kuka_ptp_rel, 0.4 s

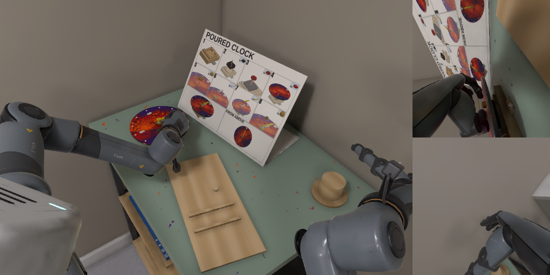R joints 36 24 -33 120 -5 -73 138, 636 -27 353, 67 73 -16, 70 -68 -21, 96, tips 17 -13 122, 29 106 123, 6 107 125, -18 107 121. L joints 32 84 -72 94 -6 -63 64, 561 597 58, 2 87 -50, -98 -7 -16, 12, tips 17 -27 108, 26 -67 109, 6 -44 73, -13 -40 65. Torso joints 679. Camera 129 -144 783, 46 57 -68, 77 -63 -1

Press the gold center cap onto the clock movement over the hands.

R: PTP_REL {A1 -0.03, A2 0.01, A3 0.00, A4 0.06, A5 -0.02, A6 -0.02, A7 0.00}
L: PTP_REL {A1 -0.04, A2 1.37, A3 0.45, A4 1.33, A5 1.12, A6 1.13, A7 -0.31}
L: GRIP(12.3)
L: SET_ring({ring_x 0.2, ring_y 0.0, ring_z 1.1})
